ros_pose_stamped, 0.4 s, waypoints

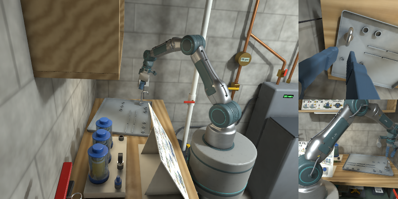R 642 -266 155, 20 7 -98, -34 94 0, 26. Base. Camera 51 1014 720, 34 -84 -42, -91 -40 7
pose: {position: {x: 0.6420, y: -0.2658, z: 0.1549}, orientation: {x: -0.172, y: 0.980, z: 0.017, w: 0.103}}
gripper: {position: 0.0256}
base: {forward: 0.0000, left: 0.0000, turn_left: 0.000}

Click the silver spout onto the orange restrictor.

pose: {position: {x: 0.6414, y: -0.2690, z: 0.0539}, orientation: {x: -0.184, y: 0.978, z: 0.015, w: 0.102}}
base: {forward: -0.0001, left: -0.0001, turn_left: 0.000}
